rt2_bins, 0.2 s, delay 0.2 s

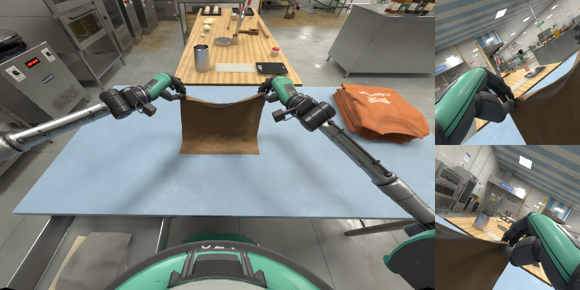R 597 -168 1016, 65 33 -69, 68 15 72, 0, tips 16 44 122, 21 56 125, 4 55 124, -12 52 122, -28 54 110. L 596 135 1015, 49 -46 -74, -66 35 -66, 0, tips 16 -43 121, 21 -56 124, 4 -56 124, -12 -54 122, -28 -56 110. Base. Head 0 48. Camera 113 0 1334, 61 0 -80, 0 -100 0

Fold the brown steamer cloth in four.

0 136 128 121 128 128 128 255 128 128 128 128 128 128 128 128 128 128 128 128 128 128 128 136 128 121 128 128 128 255 128 128 128 128 128 128 128 128 128 128 128 128 128 128 128 128 128 128 128 128
